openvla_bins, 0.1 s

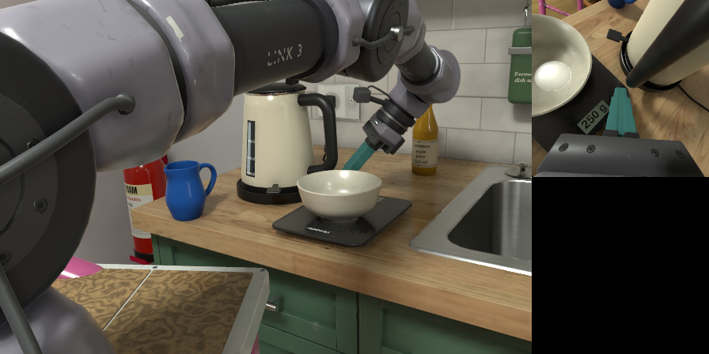R 143 6 948, -59 74 33, -5 -43 90, 0. Camera 329, -6 -96 -29

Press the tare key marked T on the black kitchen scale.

128 130 129 128 128 128 0
